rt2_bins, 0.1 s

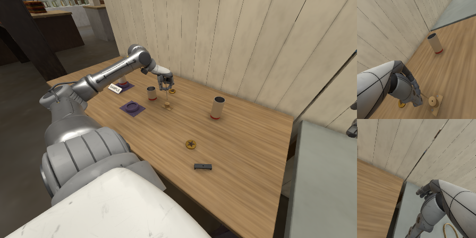R 558 -39 332, 0 0 -100, 100 -8 0, 104, tips 9 -10 133, 25 112 135, 7 113 135, -11 113 131. L 489 603 131, 4 0 -100, -93 37 -4, 0, tips 18 -43 122, 20 -56 124, 7 -49 68, -11 -46 61. Base. Camera 108 64 543, 47 54 -70, 75 -66 0

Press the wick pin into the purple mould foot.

0 128 128 128 128 128 128 0 128 128 128 128 128 128 128 128 128 128 128 128 123 133 128 128 128 130 255 128 128 128 128 128 128 128 128 128 128 128 128 128 128 128
